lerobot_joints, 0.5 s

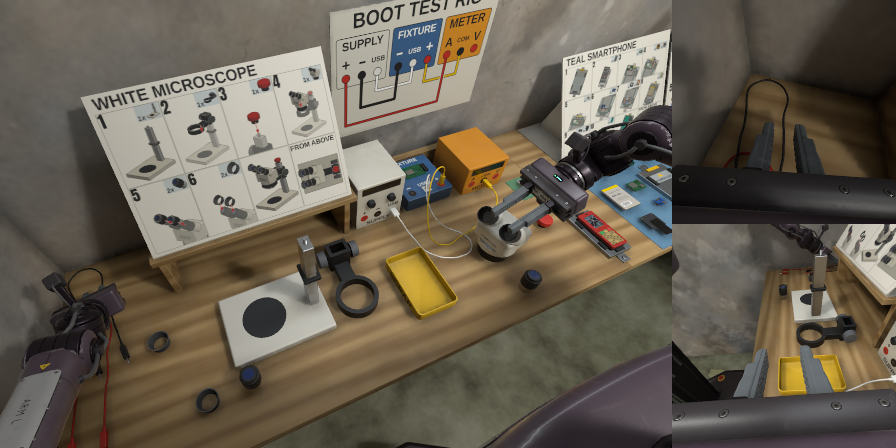R joints 84 86 -87 104 -57 60 -146, 424 -251 238, -3 91 -41, 100 3 0, 34. L joints 80 64 -113 67 -6 -10 -73, 693 535 63, 80 17 -57, 21 -98 0, 21. Torso joints 704. Base. Camera 129 204 762, 60 -24 -77, -38 -92 -1
{"right_j1.pos": 84.3, "right_j2.pos": 85.6, "right_j3.pos": -86.8, "right_j4.pos": 103.6, "right_j5.pos": -56.6, "right_j6.pos": 60.4, "right_j7.pos": -145.8, "right_grip.pos": 31, "left_j1.pos": 80.3, "left_j2.pos": 63.9, "left_j3.pos": -112.8, "left_j4.pos": 67.0, "left_j5.pos": -6.4, "left_j6.pos": -10.1, "left_j7.pos": -73.2, "left_grip.pos": 19, "t1.pos": 703.8, "forward.pos": 0.0, "left.pos": 0.0, "turn_left.pos": 0.0}

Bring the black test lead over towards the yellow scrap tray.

{"right_j1.pos": 84.3, "right_j2.pos": 85.5, "right_j3.pos": -86.8, "right_j4.pos": 103.5, "right_j5.pos": -56.7, "right_j6.pos": 60.4, "right_j7.pos": -145.9, "right_grip.pos": 31, "left_j1.pos": 76.3, "left_j2.pos": 55.9, "left_j3.pos": -111.6, "left_j4.pos": 55.6, "left_j5.pos": -6.2, "left_j6.pos": -8.1, "left_j7.pos": -69.6, "left_grip.pos": 21, "t1.pos": 703.8, "forward.pos": 0.0, "left.pos": -0.1, "turn_left.pos": 0.0}
